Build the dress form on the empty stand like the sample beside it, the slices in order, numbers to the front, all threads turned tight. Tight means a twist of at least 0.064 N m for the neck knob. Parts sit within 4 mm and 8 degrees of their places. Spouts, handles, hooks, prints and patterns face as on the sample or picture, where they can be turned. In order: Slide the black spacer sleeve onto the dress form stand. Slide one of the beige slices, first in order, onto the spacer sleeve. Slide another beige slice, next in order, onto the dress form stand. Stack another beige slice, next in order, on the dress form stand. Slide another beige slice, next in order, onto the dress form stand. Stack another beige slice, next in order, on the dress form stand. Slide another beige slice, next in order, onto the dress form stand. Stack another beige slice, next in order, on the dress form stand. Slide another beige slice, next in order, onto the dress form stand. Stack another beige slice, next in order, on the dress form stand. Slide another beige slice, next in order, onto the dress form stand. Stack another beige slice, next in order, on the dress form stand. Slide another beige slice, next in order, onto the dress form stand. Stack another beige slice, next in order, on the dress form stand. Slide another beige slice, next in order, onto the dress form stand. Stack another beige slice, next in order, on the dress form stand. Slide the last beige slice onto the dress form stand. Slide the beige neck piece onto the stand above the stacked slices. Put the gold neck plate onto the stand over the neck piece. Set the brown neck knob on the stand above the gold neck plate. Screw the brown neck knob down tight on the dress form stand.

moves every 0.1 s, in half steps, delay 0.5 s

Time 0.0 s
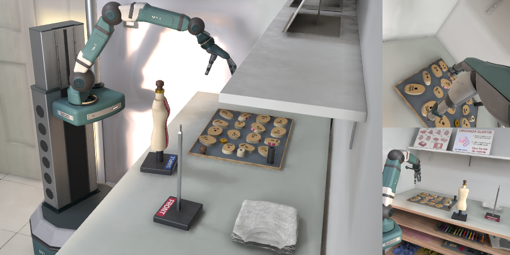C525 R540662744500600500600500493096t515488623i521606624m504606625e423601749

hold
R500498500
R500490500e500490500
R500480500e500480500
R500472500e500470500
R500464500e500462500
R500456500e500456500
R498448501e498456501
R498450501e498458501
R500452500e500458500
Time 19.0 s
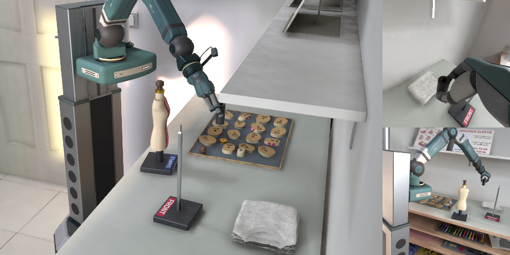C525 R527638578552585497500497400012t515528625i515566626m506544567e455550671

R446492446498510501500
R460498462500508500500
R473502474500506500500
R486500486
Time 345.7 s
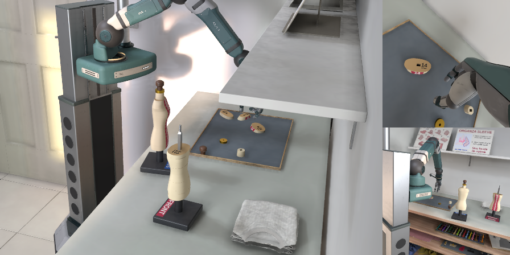C525 R569689698467593514590536474028t516517624i515577625m507543574e495569704

R527542554499492498500
R515536535499494498500
R506528517
R502516506
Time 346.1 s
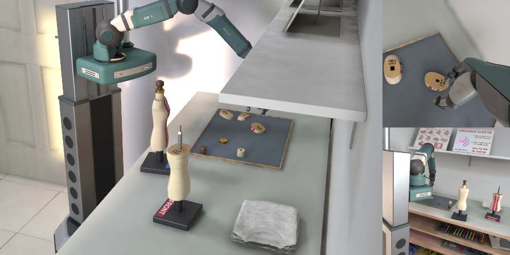C525 R579696717462592501592538497028t516517624i515577625m507543574e502580714

hold
R500500500500500500500
hold
hold
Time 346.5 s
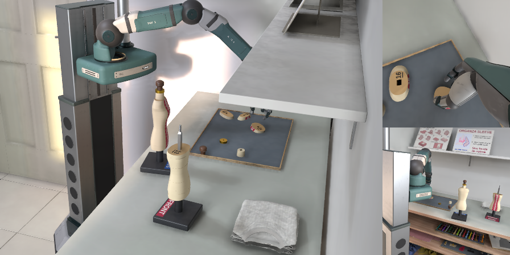C525 R584705727462593499593538503028t516517624i515577625m507543574e506592720

R489500498
R480500497
R484508497
R493518498
R497522499
R499518498
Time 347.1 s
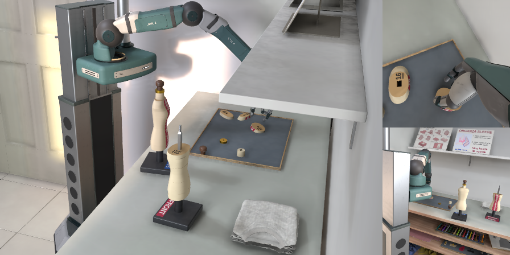C525 R584705727463593499593537503028t516517624i515577625m507543574e506593721

R495510498500502500500
R492504495
R488500496
R483500496
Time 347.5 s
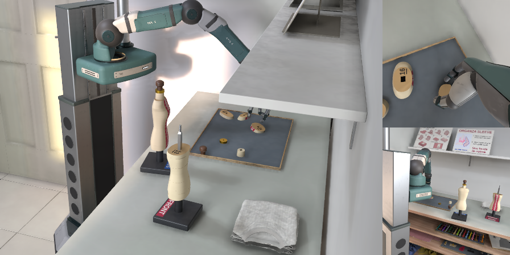C525 R581708727462593499593538503028t516517624i515577625m507543574e506593720

R479500495
R476500494500502500500
R479500495
R486498497
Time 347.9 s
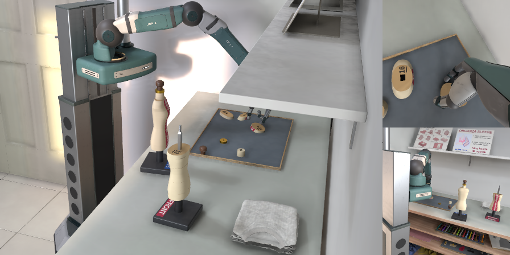C525 R581710726462593499593538502028t516517624i515577625m507543574e506593720

R495486498
R502476499t500493500i500506500
R503478497502506499500t500481500i500518500
R504488492504514499500t500474499i500525499
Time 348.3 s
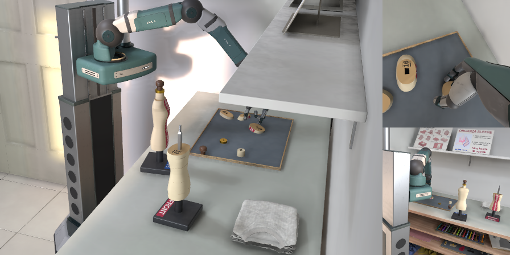C525 R576710725463593499593537502029t516517624i515577625m507543574e505588719

R501496487507530495500
R501498485512542491500
R500500483515550488500
R499500481516552486500i500501500
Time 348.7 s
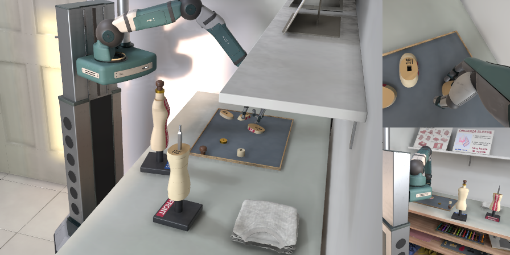C525 R575706725463593500593537501034t515513624i515581625m507543574e504585719

R497502482518552480500
R495500481519550476500
R495502481519546470500
R495504481521544464500
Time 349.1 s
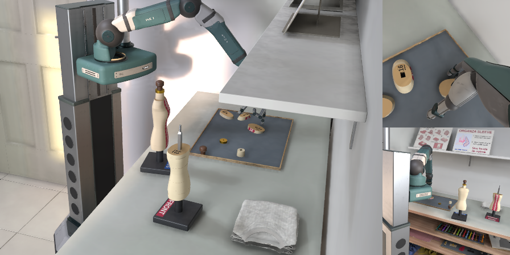C525 R576706723467594511593534485068t515490623i515603624m507543574e503584718

R496504478521538460500
R496506478520532456500
R496508478517528455500
R498508477516522456500
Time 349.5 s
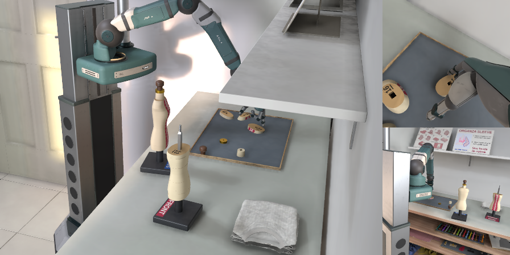C525 R576706719493594535584524451069t515489623i515604624m507543574e501579714

R499506481511516466500
R499506485506510476500
R499504492
R500502496500502496500
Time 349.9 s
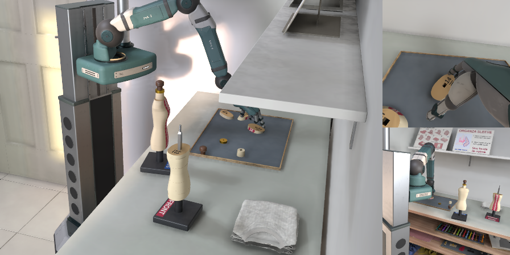C525 R577706716531584545573509432069t515489623i515604624m507543574e502582712

hold
R500500500
R501500502499498503500t500509501i500495501
R500498506497496510500t500516501i500488501
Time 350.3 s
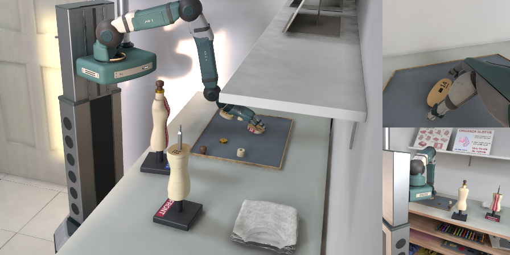C525 R577707712553571546566499425069t515489623i515604624m507543574e504588710

R502496510494492519500i500486501
R503494514490486531500t500512500i500489500
R504492516486480542500t500513500i500489500
R504490518483474545500t500507500i500489500
